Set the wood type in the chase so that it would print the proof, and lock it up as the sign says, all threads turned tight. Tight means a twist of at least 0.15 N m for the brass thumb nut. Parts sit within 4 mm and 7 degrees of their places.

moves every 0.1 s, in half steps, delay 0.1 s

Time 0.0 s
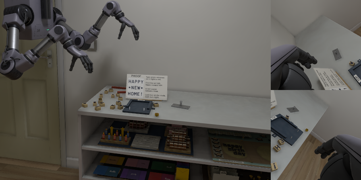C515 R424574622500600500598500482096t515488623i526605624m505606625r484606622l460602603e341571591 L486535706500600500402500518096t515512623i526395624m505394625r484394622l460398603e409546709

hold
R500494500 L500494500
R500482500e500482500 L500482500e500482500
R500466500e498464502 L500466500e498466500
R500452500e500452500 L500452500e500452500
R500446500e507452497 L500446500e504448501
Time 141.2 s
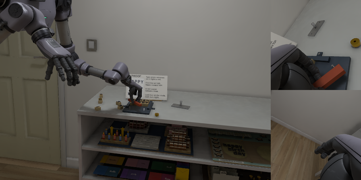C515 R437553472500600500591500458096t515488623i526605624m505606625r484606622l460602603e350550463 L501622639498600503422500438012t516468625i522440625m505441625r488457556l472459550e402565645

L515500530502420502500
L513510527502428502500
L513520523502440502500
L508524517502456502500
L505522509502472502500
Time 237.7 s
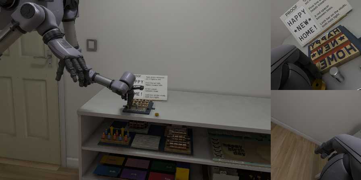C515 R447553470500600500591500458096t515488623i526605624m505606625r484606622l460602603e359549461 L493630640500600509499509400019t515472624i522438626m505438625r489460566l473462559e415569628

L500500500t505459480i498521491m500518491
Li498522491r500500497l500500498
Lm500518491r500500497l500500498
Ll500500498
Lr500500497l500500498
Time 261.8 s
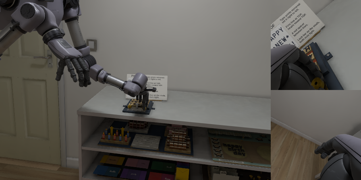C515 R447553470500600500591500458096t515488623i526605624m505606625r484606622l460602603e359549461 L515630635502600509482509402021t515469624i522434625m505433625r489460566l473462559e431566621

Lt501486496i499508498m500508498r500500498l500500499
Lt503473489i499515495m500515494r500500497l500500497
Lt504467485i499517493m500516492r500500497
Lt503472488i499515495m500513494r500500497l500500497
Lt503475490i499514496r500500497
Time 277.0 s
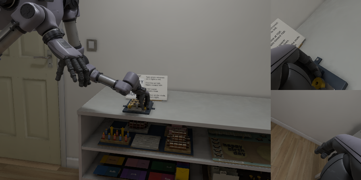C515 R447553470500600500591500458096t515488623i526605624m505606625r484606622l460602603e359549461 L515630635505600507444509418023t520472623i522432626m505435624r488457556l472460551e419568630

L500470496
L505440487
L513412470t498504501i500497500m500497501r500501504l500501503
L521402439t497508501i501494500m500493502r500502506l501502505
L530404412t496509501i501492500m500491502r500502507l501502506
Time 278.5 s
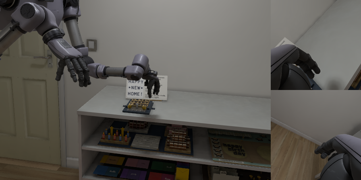C515 R447553470500600500591500458096t515488623i526605624m505606625r484606622l460602603e359549461 L525602607505600508446509416045t515483625i523423626m505424626r489460566l473462559e431565605

hold
hold
hold
hold
hold
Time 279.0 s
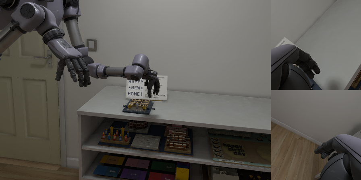C515 R447553470500600500591500458096t515488623i526605624m505606625r484606622l460602603e359549461 L525602607505600508446509416045t515483625i523423626m505424626r489460566l473462559e431565605

done
